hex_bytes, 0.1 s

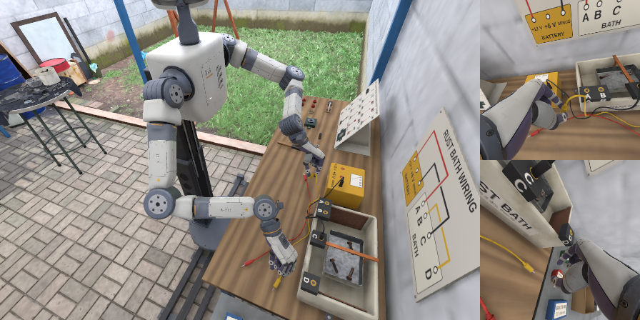R 85 772 275, -27 89 -38, 81 0 -58, 14, tips 15 26 124, 16 67 125, 6 44 75, -10 40 66, -21 39 60. L 259 691 618, -7 92 -38, -100 -6 6, 2, tips 15 -34 124, 16 -58 126, 7 -45 63, -10 -43 56, -22 -42 51. Base. Camera 891, -4 69 72, 100 5 0

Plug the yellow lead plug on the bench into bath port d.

83B8028487DD7237E8DAD800800800800800800800800800800800800800800800800800800800800800FE9800800800800800800800800800800800800800800800800800800
